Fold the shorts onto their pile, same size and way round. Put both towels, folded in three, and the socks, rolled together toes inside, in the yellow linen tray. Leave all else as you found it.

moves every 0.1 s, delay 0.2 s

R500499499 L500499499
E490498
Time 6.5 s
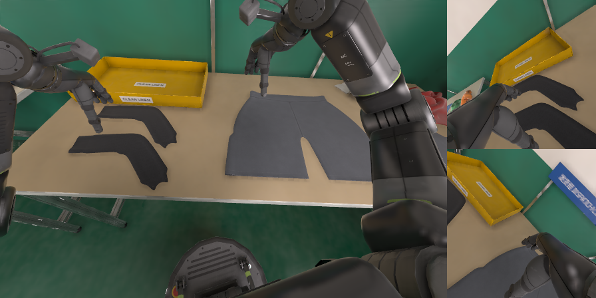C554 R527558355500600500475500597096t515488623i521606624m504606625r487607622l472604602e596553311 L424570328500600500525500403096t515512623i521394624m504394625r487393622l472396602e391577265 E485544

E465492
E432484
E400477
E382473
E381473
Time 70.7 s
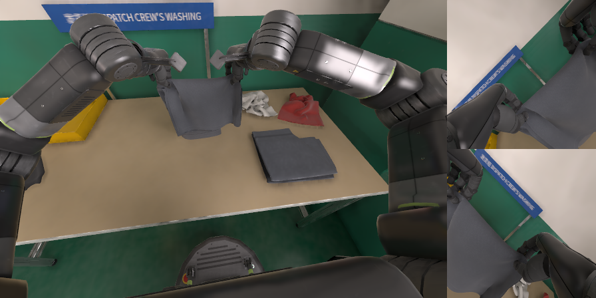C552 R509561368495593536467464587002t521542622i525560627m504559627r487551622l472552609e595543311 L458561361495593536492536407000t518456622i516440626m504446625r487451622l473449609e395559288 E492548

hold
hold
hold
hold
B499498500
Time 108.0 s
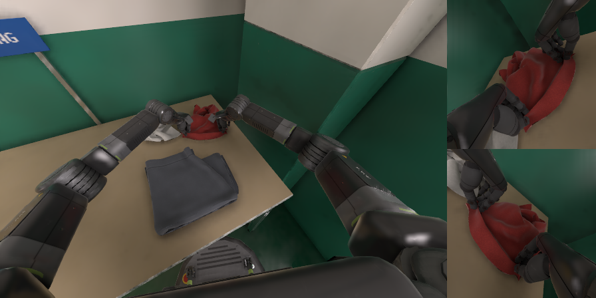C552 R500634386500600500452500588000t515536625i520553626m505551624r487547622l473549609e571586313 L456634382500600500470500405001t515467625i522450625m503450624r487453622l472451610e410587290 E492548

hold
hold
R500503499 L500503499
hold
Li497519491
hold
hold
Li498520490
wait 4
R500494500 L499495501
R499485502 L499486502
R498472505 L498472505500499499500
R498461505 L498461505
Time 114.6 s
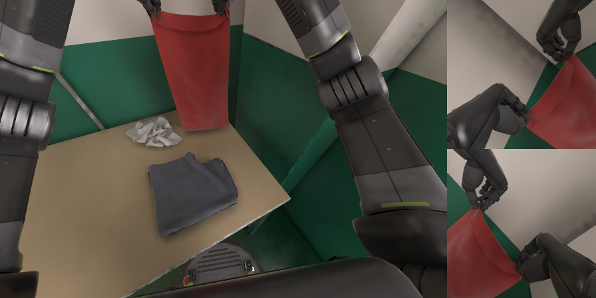C550 R498519393495585553453451573000t514538624i520554627m504552625r487547622l473549609e565542321 L454519389496585553469549419001t516466625i522450626m504450626r487453622l472451610e411544299 E492548

R500481500e493485498 L500480500e507483499
R500480499e493485498 L500480499e507483500
R500477499e492484498 L500478499e508482500
R501479499e492485499 L500480499e508484501
R500484500e492490499 L500484499e507488501
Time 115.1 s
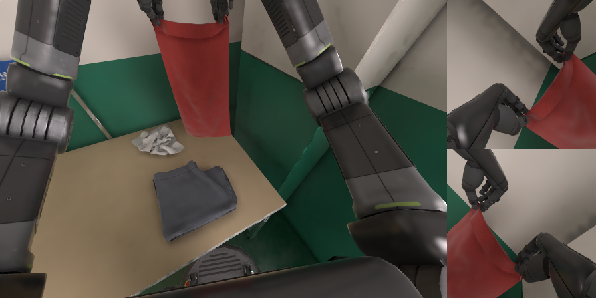C549 R497521397495585553453451574000t514538624i520554627m504552625r487547622l473549609e560546324 L454521392496585552469549418001t516466625i522450626m504450626r487453622l472451610e415547303 E492548

Re494498500 L501493500e507496502
Le505500502
L500501499
hold
hold
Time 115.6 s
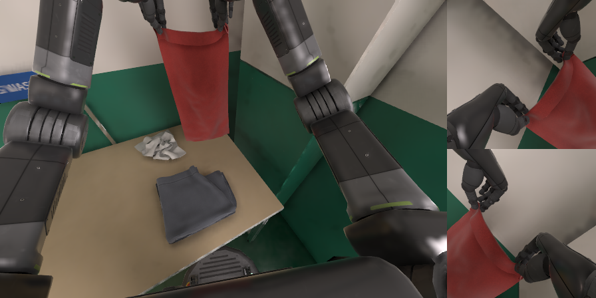C548 R497524399495585553453451574000t514538624i520554627m504552625r487547622l473549609e557549324 L453524394496585552469549418001t516466625i522450626m504450626r487453622l472451610e418550304 E492548

hold
hold
B499503501
B498508503
B497516506
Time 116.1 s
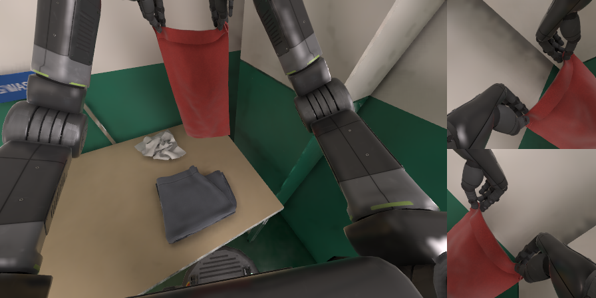C548 R497523398495585553453451574000t514538624i520554627m504552625r487547622l473549609e557549324 L453523394496585553469549418001t516466625i522450626m504450626r487453622l472451610e418550304 E492548

R497498496500500500500 L497498497500500500500 B495523509
R495498497 B493531512
B492538515
B491544517
L498499498 B489549519
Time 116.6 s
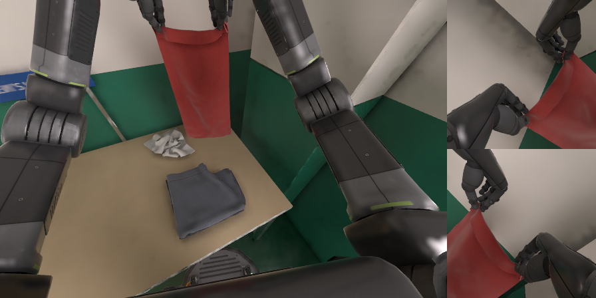C548 R496523398495585553453451574000t514538624i520554627m504552625r487547622l473549609e555549324 L453523394495585552469548418001t516466625i522450626m504450626r487453622l472451610e417550304 E492548

B488554521
B487558523
B486562525
B485566526
B485567526
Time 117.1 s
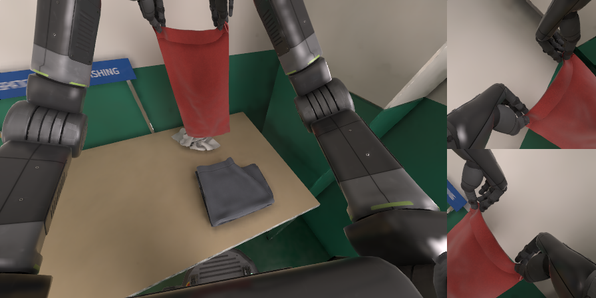C548 R497523398495585553453451574000t515538624i520554627m504552625r487547622l473549609e560549325 L453523394495585552469548418001t516466625i522450626m504450626r487453622l472451610e421550306 E492548

B484568526
B484569527
B484567527
B485567527
B485564525
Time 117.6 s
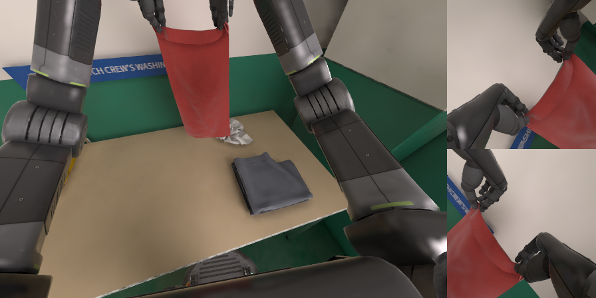C548 R497523398495585553453451574000t515538624i520554627m504552625r487547622l473549609e561549325 L453523394495585552469549418001t515466625i522450626m504450626r487453622l472451610e422550306 E492548

B486561524
B487557522
Lm501511494 B488554521
Rt504533484 B489548519
B491542517
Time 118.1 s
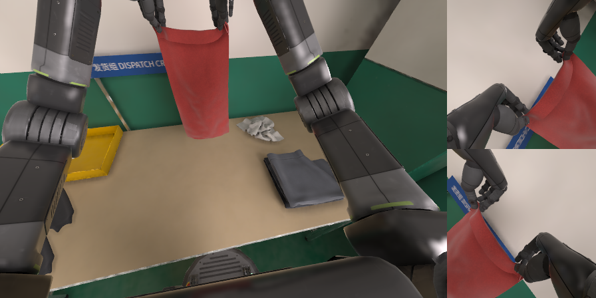C548 R497523398495585553453451574000t515538624i520554627m504552625r487547622l473549609e561549325 L453523394496585552469549418001t515466625i522450626m503450626r487453622l472451610e422550306 E492548

Lt504465484 B493536514
B494530511
B495522508
B497514506
B498507503
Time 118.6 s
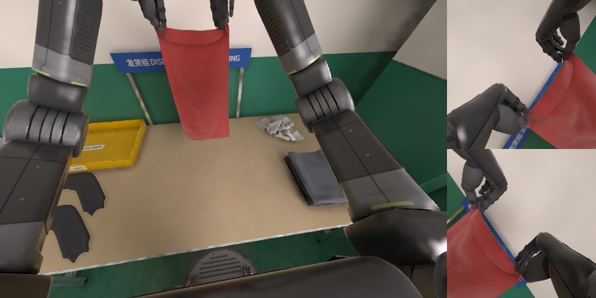C548 R497523399495585553453451574000t515538624i520554627m504552625r487547622l473549609e559549325 L454523394496585552469549418000t515465625i522450626m502451626r487453622l472451610e421550305 E492548

hold
hold
hold
hold
hold
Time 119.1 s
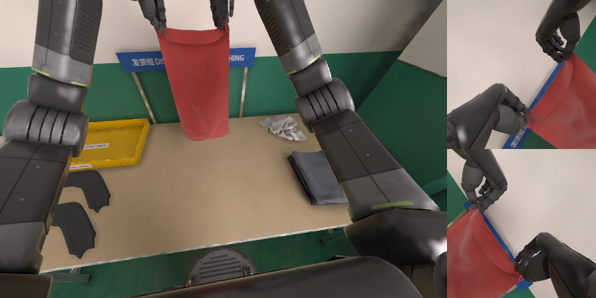C548 R497523399495585553453451574000t515538624i520554627m504552625r487547622l473549609e557549324 L454523394495585552469549418000t515465625i522450626m502451626r487453622l472451610e418550305 E492548

hold
hold
hold
hold
hold
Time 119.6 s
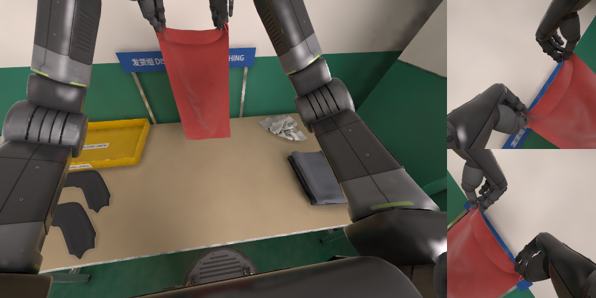C548 R497523398495585553453451574000t515538624i520554627m504552625r487547622l473549609e557549324 L453523394495585552469549418000t515465625i522450626m502451626r487453622l472451610e418550304 E492548

hold
hold
hold
hold
R500499505501500500500 L500499504501500500500
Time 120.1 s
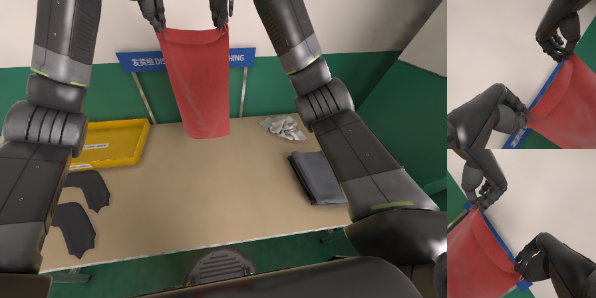C548 R497523398495585553453451574000t515538624i520554627m504552625r487547622l473549609e557549324 L453523394495585552469549418000t515465625i522450626m502451626r487453622l472451610e418550304 E492548

R499500513502499500500 L499500511502499500500
R498502521503499500500 L498502519503499501500
R498504526504499501500 L499504525505499501500
R498507528505499501500 L498506526505499501500
R498508527505499501500 L498508525505498501500
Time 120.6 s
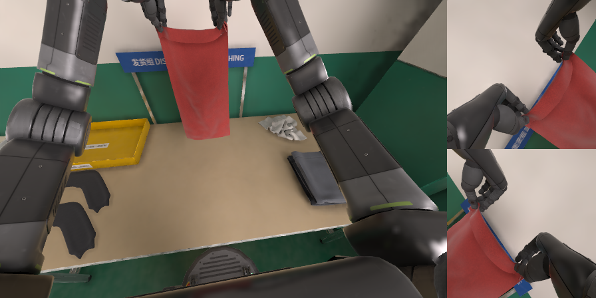C548 R496523405494583555453449572000t515538624i520554627m504552625r487547622l473549609e555548324 L453524400494584555469551419000t515465625i522450626m502451626r487453622l472451610e420549305 E492548

R498510525505499501500 L498509523505498501500
R498510523506499501500 L498510521506499501500
R498512522505499501500 L498512520505499501500
R497513520505499500500 L498513519505499500500
R498516519504499500500 L497515519504499500500
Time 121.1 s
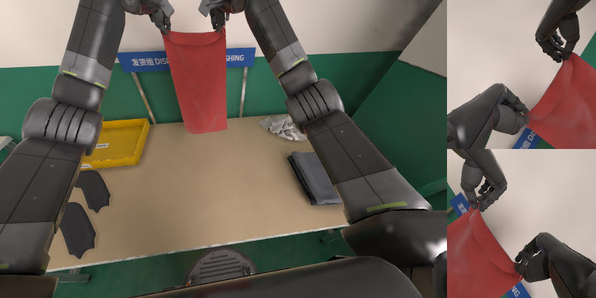C548 R495528418492579561452443567000t515538624i520554627m504552625r487547622l473549609e551550324 L451528412492579561470556423000t515465625i522450626m502451626r487453622l472451610e424550306 E492548

R498519517 L498518517503500500500
R498520514502500501500 L498519515502500501500
R498518511502500501500 L498519511502500501500
R500515508502500500500 L499515507502500500500
R500510504 L500510504
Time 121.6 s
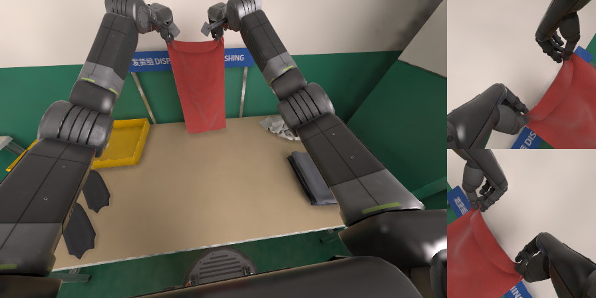C548 R493538429491575565452439563000t515539624i520555627m504552625r487547622l473549609e548552324 L450538423491575565470560426000t515465625i522450626m502451626r487453622l472451610e428552307 E492548

R500505501501500500500 L500504501
hold
hold
hold
hold
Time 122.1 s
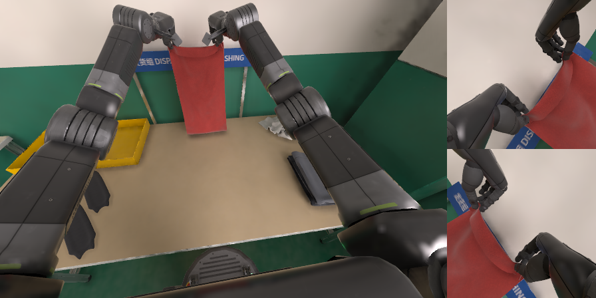C548 R493542431491574566452438562000t515539624i520555627m504552625r487547622l473549609e547554324 L450542425491575566470561427000t515465625i522450626m502451626r487453622l472451610e429554307 E492548

hold
hold
hold
hold
R500498497 L501498497
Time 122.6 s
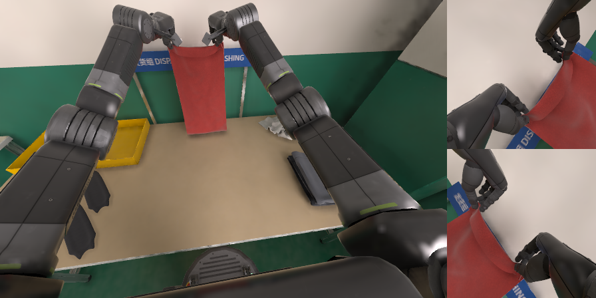C548 R493542431491574566452438562000t515539624i520555627m504552625r487547622l473549609e547554324 L450542425491575566471561427000t515465625i522450626m502451626r487453622l472451610e429554307 E492548

hold
hold
hold
hold
R501504494 L501504494
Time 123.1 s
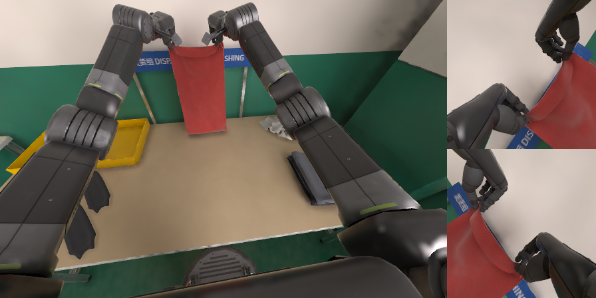C548 R493542431491574566452438562000t515539624i520555627m504552625r487547622l473549609e547554324 L450542425491575566470561427000t515465625i522450626m502451626r487453622l472451610e429554307 E492548

R502511489499500500500 L501510490499500500500
R503520484498500500500 L501519484
R502523480497500500500 L502523481498500500500
R503526478496501499500 L502526479497500500500
R503525477496500499500 L503525478496500499500
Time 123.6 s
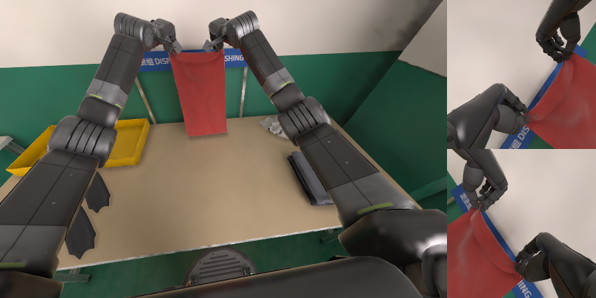C548 R494548427491575565452439563000t515539624i520555627m504552625r487547622l473549609e550560324 L450547421491575565471561426000t515465625i522450626m502451626r487453622l472451610e426560306 E492548

R504525478496500499500e515522496 L503525477495500499500
R503525477495500499500e515518496 L503525477494500499500
R503525477494500499500e512518495 L503524478495500499500
R503525477494500500500e511519494 L504525478495500499500e489517491
R503525477495500500500 L504525477495500500500
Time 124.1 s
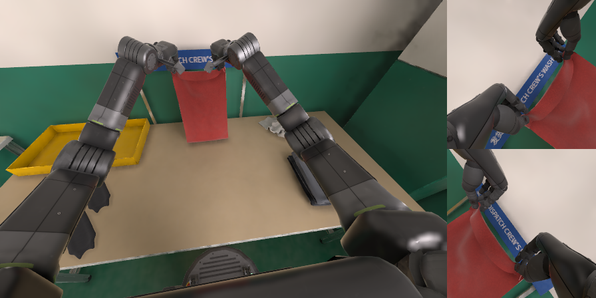C548 R495561416492580559451445568000t515538624i520555627m504552625r487547622l473549609e558573322 L451561410492580559472555422000t515465625i522450626m502451626r487453622l472451610e419574302 E492548

R504524477495500499500 L503524476494500500500
R503523477495500499500 L503524476494500499500
R504523476495500499500 L503524476495500499500
R503524476495499499500 L503523476495500499500
R503524476494499499500 L503523476495500499500
